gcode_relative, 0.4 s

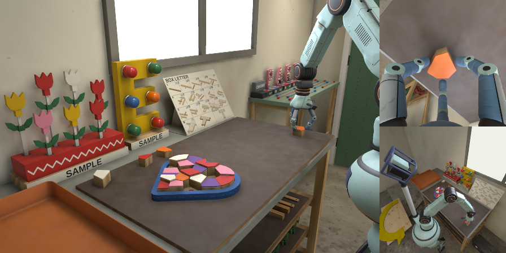R 375 -284 53, 0 1 -100, 91 42 1, 57, tips 0 -37 146, 31 18 147, -31 18 146. Base. Camera -68 1036 481, 61 -73 -31, -77 -64 -2

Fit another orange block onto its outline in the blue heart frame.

G91 G1 X0.0 Y0.0 Z-1.9 A0.0 B0.0 C0.0 S49.7
M100 (thumb) 0.0 5.0 0.0
M100 (index) -5.8 -3.7 0.8
M100 (middle) 4.1 -2.0 0.1
